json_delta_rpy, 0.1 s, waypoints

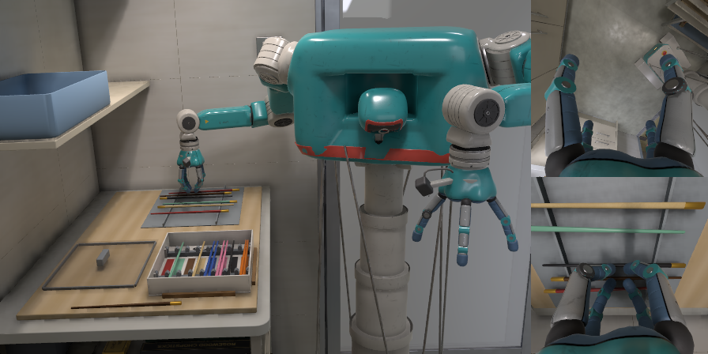R -104 -615 841, 1 -1 -100, -42 -91 0, 20, tips 0 -16 123, 17 0 123, 0 17 123, -16 0 123. L 503 204 1011, 0 0 -100, 0 -100 0, 126, tips 0 73 123, 73 0 123, 0 -73 123, -73 0 123. Base. Camera 1394 208 1387, -89 -34 -29, -35 94 -4

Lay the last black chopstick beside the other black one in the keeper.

{"right": {"position": {"x": 1.9, "y": 0.7, "z": -14.0}, "rotation": {"roll": 0.0, "pitch": -0.1, "yaw": 0.2}, "grip": 0.15, "thumb": {"thumb_x": 0.0, "thumb_y": -0.1, "thumb_z": 0.0}, "index": {"index_x": 0.3, "index_y": 0.0, "index_z": 0.7}, "middle": {"middle_x": 0.0, "middle_y": 0.1, "middle_z": 0.0}, "ring": {"ring_x": 0.1, "ring_y": 0.0, "ring_z": 0.0}}, "left": {"position": {"x": 0.6, "y": 0.1, "z": 0.6}}, "base": {"forward": 0.2, "left": -0.1, "turn_left": 0.1}}
